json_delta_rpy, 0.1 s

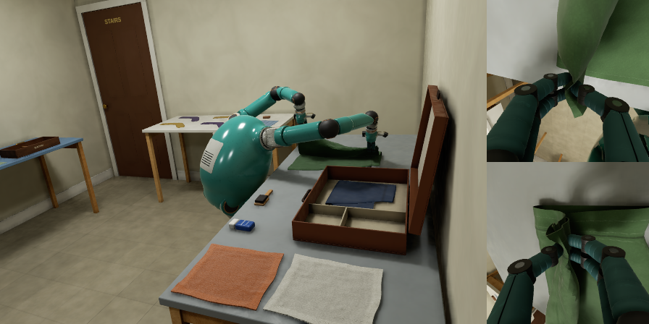R 592 -433 874, 38 32 -87, -68 -55 -49, 0, tips 0 -11 146, 12 6 146, -12 6 146. L 378 -100 954, 26 21 -94, -74 -58 -33, 0, tips 0 10 145, 12 -3 146, -12 -3 146. Base. Camera -889 -1809 1506, 42 85 -31, 88 -47 -10

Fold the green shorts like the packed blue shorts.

{"right": {"rotation": {"roll": 0.2, "pitch": -0.2, "yaw": 0.0}}, "left": {"position": {"x": -0.4, "y": 0.0, "z": -0.3}}}
